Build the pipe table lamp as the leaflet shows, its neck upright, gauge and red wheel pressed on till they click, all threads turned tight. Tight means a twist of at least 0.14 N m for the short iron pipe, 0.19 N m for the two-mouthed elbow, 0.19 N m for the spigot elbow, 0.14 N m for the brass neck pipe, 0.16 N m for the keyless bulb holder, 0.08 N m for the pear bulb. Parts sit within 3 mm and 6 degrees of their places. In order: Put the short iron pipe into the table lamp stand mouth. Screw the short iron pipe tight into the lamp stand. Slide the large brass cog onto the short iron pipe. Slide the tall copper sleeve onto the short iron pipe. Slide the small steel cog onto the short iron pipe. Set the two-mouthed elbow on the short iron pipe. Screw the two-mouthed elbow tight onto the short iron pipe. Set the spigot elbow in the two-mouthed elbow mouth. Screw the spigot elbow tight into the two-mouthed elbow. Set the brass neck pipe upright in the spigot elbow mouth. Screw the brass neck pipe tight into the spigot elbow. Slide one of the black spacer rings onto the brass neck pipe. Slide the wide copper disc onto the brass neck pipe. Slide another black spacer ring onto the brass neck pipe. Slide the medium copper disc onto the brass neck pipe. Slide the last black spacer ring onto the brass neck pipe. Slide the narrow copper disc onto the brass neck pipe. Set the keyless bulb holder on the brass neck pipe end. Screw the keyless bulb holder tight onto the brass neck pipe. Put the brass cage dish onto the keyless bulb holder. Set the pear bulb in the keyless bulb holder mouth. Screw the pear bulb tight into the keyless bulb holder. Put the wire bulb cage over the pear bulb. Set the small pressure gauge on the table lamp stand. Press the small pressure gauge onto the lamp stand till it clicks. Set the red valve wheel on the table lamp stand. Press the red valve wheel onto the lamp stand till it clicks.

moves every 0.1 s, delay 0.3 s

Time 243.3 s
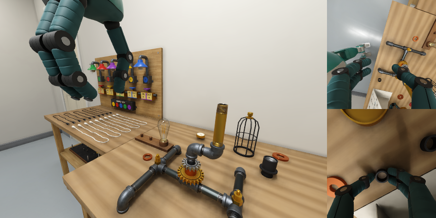C514 R631574276500600500541500409027t500477645i512521647m488521646e631480211 L479503297500600500538500592046t500532645i512469646m488469646e405455295 E514515

Rt500510497i500494498m500493498
Rt500513496i500493497m500491497
Rt500511496
Rt500511496i500492497m500491497
hold
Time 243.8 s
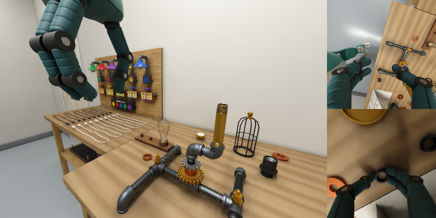C514 R631574276500600500541500409023t500479645i512518646m488520646e631480211 L479503297500600500538500593046t500532645i512469646m488469646e405455295 E514515

Rm500490497
hold
Rt500512496i500491497
hold
Rm500489497
hold
Rt500513496i500490497
hold
Rt500514495
R499500499m500488496
hold
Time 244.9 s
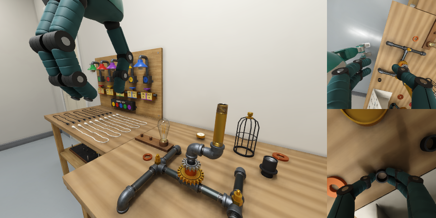C514 R631574276500600500541500409022t500480645i512517646m488520646e631480211 L479503297500600500538500592046t500532645i512469646m488469646e405455295 E514515

Ri500489496
Rt500515494
Rm500487496
hold
R500497500
R500492500
R499482501500503500500
